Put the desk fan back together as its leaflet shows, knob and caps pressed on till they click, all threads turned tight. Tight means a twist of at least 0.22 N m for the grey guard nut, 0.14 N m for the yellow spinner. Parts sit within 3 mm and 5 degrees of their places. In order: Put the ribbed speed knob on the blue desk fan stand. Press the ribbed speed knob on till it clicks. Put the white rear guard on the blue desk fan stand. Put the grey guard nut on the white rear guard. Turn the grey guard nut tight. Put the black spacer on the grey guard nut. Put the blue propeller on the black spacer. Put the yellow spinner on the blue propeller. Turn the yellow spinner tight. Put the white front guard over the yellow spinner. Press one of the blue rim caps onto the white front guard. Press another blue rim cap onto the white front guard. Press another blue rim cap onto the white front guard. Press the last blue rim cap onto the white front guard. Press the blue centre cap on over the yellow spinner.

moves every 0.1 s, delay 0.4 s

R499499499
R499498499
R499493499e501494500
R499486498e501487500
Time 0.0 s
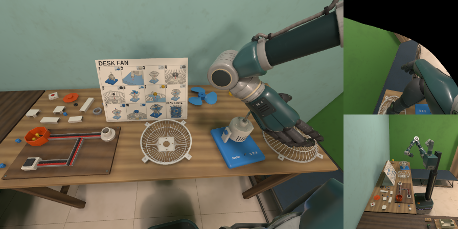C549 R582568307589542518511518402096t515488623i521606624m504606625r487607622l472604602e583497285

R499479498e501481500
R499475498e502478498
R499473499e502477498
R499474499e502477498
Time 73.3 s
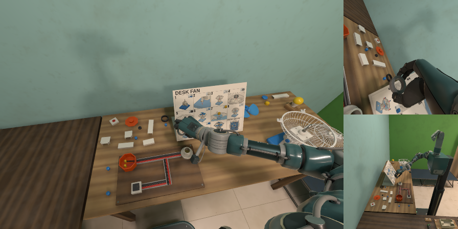C549 R515642348489588547425462554040t515520624i524575625m506575625r490543556l478542551e614588279

Rt501516497m500493499 B485449499
B484447499
Rt502515497m500493498 B483446499
Rt501509499i499494499m500496499 B483445500
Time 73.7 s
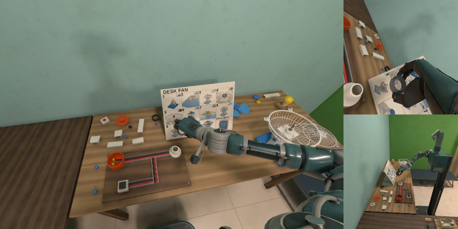C549 R515642348489588547425462554040t515521624i524576625m506575625r490543556l478542551e612588279

Rt501508499 B483445500
Rm500497499 B483445500
Ri499495499 B484446499
R499499499 B484448499
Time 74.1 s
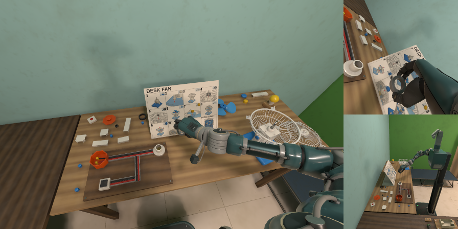C549 R515642348489588547425462554040t515521624i524576626m506575625r490543556l478542551e614588279

B485451499
Rt501511498 B486454500
Rt501513498i499494499m500496499 B487458500
Rt501514497i499493499m500495499 B488462500
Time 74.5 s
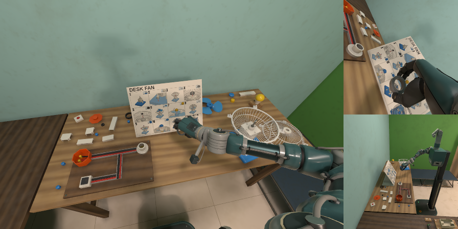C549 R514642348489588547425461554040t515520624i524576625m506575625r490543556l478542551e611588280

Rt501515497i499492499m500494499 B489466500
B491471500
Rt501511498i499493499m500495499 B493477500
Rt501509499i499494500m500496499 B495483500
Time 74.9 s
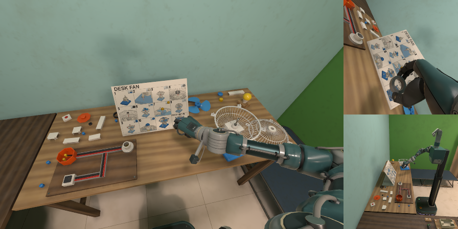C549 R514642348489588547425461554040t515521624i524576625m506575625r490543556l478542551e613588279

Rt501508499 B497489500
Ri499494499 B499494500
Rt501508499i499495499m500497499
Rt500507499l501499501
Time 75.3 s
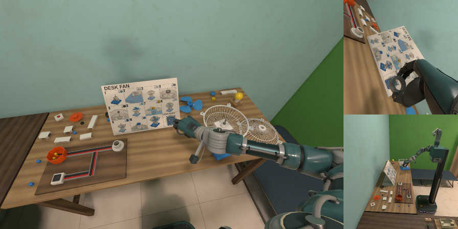C549 R514642348489588547425461554040t515521624i524576626m506575625r490543556l478542551e610588280

Rt500508498r500500501
Rt500509498
hold
Rt501512498i500494499m500496499
